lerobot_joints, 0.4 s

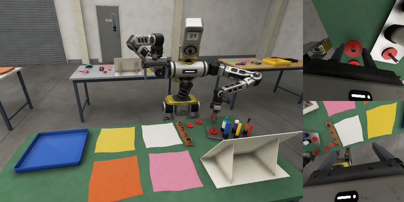R joints -17 137 36 93 -45 97 -153, 389 -299 434, 0 0 -100, 0 -100 0, 110. L joints 82 57 -114 139 64 -74 157, 258 187 56, 0 0 -100, 94 -34 0, 54. Torso joints 480. Base. Camera 1303 -429 738, -89 10 -44, 11 99 1
{"right_j1.pos": -16.9, "right_j2.pos": 136.7, "right_j3.pos": 35.9, "right_j4.pos": 92.6, "right_j5.pos": -45.0, "right_j6.pos": 96.8, "right_j7.pos": -152.5, "right_grip.pos": 100, "left_j1.pos": 82.3, "left_j2.pos": 56.5, "left_j3.pos": -113.8, "left_j4.pos": 139.0, "left_j5.pos": 63.8, "left_j6.pos": -74.1, "left_j7.pos": 157.1, "left_grip.pos": 49, "t1.pos": 480.5, "forward.pos": 0.0, "left.pos": 0.0, "turn_left.pos": 0.0}

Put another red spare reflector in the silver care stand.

{"right_j1.pos": -16.8, "right_j2.pos": 136.8, "right_j3.pos": 36.0, "right_j4.pos": 92.4, "right_j5.pos": -44.9, "right_j6.pos": 96.9, "right_j7.pos": -152.6, "right_grip.pos": 100, "left_j1.pos": 87.2, "left_j2.pos": 47.2, "left_j3.pos": -107.0, "left_j4.pos": 126.4, "left_j5.pos": 77.0, "left_j6.pos": -75.9, "left_j7.pos": 151.0, "left_grip.pos": 40, "t1.pos": 479.6, "forward.pos": 0.0, "left.pos": 0.0, "turn_left.pos": 0.0}
